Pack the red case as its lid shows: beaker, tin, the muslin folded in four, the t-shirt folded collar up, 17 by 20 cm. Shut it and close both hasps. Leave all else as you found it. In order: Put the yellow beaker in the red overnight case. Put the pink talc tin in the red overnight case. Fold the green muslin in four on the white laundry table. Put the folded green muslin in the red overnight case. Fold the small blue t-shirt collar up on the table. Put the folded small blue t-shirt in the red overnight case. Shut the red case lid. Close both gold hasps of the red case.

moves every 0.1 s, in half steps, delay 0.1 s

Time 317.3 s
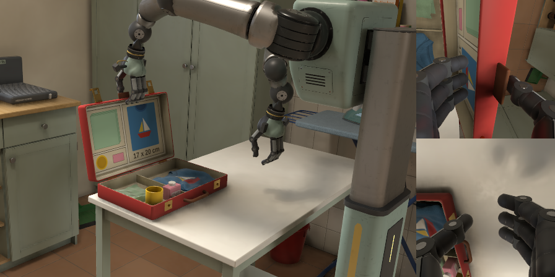C517 R553630641484598512577521440030t500475645i523523647m500523647r477523647e564525695 L436591668481597515423476559043t500532645i523471647m500471647r477471647e478503589

L519490485
L523488484496500497500t500498500
L526488480497500495500t500498499
L526488478497500495500
L528488479497500495500
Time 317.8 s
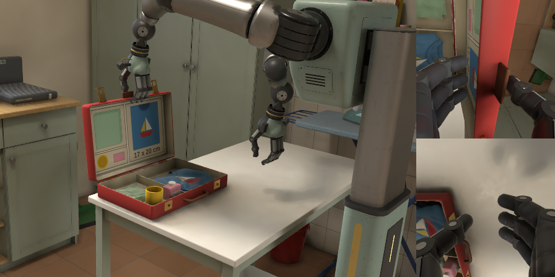C517 R553630641484598512577521440030t500475645i523523647m500523647r477523647e564525695 L441588664484598513423479560043t500531645i523471647m500471647r477471647e477501585

L528490479495500495500e502488498
L528490481495500495500
L524492482497500495500
L519494485497500495500
L516496489
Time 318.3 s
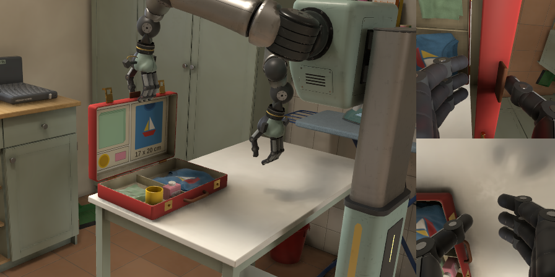C517 R553630641484598512577521440030t500475645i523523647m500523647r477523647e564525695 L448586659488599510422485561042t500531645i523471647m500471647r477471647e476498582

L512496492t500499500
L507496493
hold
L504498499
hold
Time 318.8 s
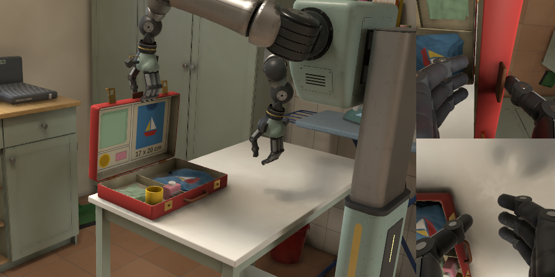C517 R553630641484598512577521440030t500475645i523523647m500523647r477523647e564525695 L449586658489599509422486561042t500531645i523471647m500471647r477471647e476497581

hold
Lt500499501
L506498499t500500501i500503500m500504500r500504500
L511498498498500498500t500501500i500507500m500508500r500507500
L511498496497500495500i500510500m500511500r500511500
L509498498497500495500i500512500m500512500r500512500
L507498497497500495500t500497500i500499500m500500499r500500499
L507496497497500495500t500493499i500498499m500498499r500498499
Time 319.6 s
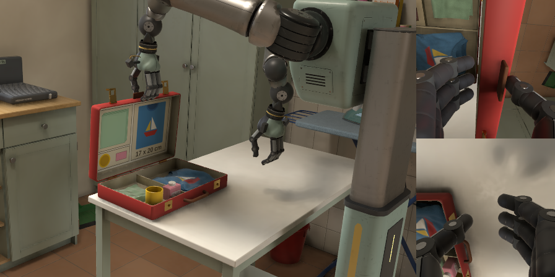C517 R553630641484598512577521440030t500475645i523523647m500523647r477523647e564525695 L451586657492599507421489561033t500532645i523481647m500482647r477482647e476498582

L505496495t500490498i500497499m500498499r500498499
L505498495498500500500t500490498i500501499m500501499
L507498495t500491498i500503499m500503499r500503499
L507496497502500502500i500503500m500504500r500504500
L507496497503500505500t500495499i500503500m500504500r500504500
